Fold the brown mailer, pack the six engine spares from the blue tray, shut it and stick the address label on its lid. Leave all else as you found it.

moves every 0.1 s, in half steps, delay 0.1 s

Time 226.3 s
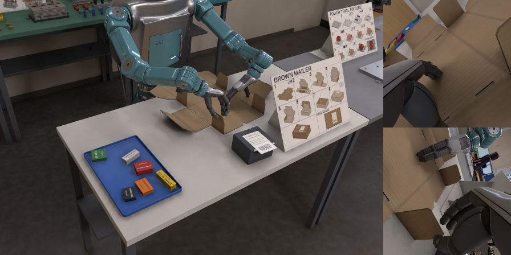C537 R538709544536588469577491563017t516532623i521563624m504565625e449682582 L564727603499600504577498563096t515520618i521381615m505378612e563689679

R501528497t500496502i500503501m500501501 Lt500493503i500508503m499501502
R503512496t500498500 Lt500495502i500507503
Lt500496502i500506503m499500502
Rt500503500i500497500m500497500 Lt500497501m499500501
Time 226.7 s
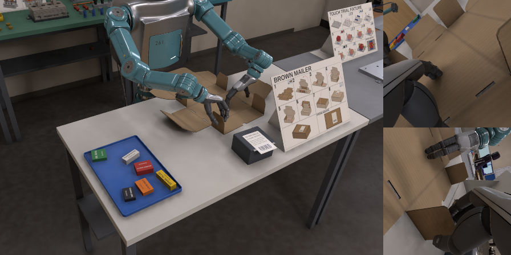C537 R538714544536588469577491563021t515529624i521565625m504565625e449683583 L564727603499600504577498563096t515520618i521381615m505378612e563689679

Rt500504500i500495500m500494500 Lt500498501i500505502
Rt500504500i500495500 Lt500499500i500504502m499499501
Rt500504500i500495500m500494500
Rt500504500i500494500m500494500
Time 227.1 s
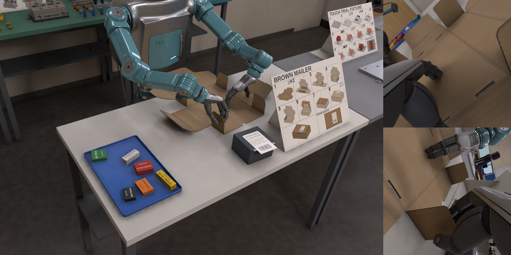C537 R538714544536588469577491563014t515532624i521561626m504561626e449683583 L564727603499600504577498563096t515521617i521380615m505378612e563689679

R500502496i500494500m500494500
Rt500504500i500494499m500494499 Lt500498501
Rt500504500i500494499m500495499 Li500505503m499500502
Rt500504500i500496500m500497500
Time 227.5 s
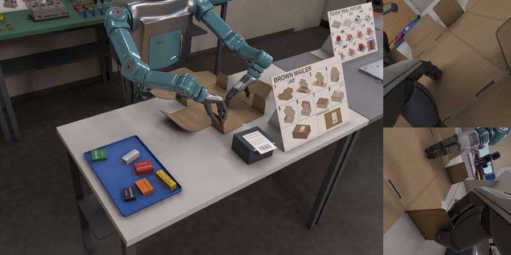C537 R538714543536588469577491563002t516537624i521554625m504553625e449683583 L564727603499600504577498563096t515521617i521380615m505377612e563689679

Rt500505498i500497499m500498499 Lt500497502
Rt501516494i499491496m500495497 Lt500498501
Rt503526488i499485492m501492495
Rt503527487i498483491m501491495 Lt500499501i500504502
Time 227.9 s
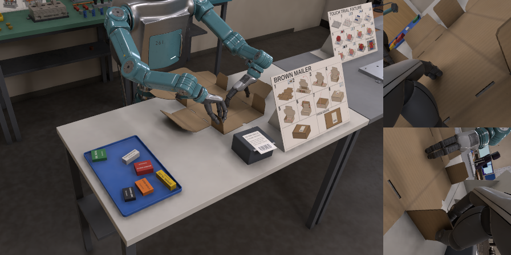C537 R538714543536588469577491563000t515538624i521552625m504552625e449683583 L564727603499600504577498563096t515521617i521380615m505378612e563689679

Rt503528487i496483491m501490495 Lt500499500m499499501
hold
Lt501500500i500503501
Lt500501500
Rt503526488i496484492m500491495
R499498503501500502500t502523490i496485493m500492496 Lt500499500i500504502
